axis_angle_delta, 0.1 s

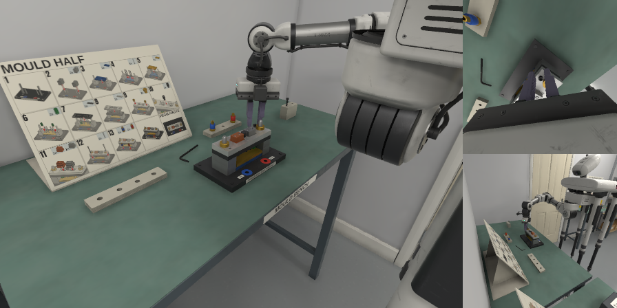R 604 -165 98, 1 0 -100, -61 -79 0, 18. Base. Camera 138 403 418, 60 -62 -51, -70 -71 4

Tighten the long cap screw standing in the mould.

position: 0.2 0.2 0.0; rotation: 0.00 0.00 1.00 17.5; gripper: 2.3
base: 0.0 0.0 0.0
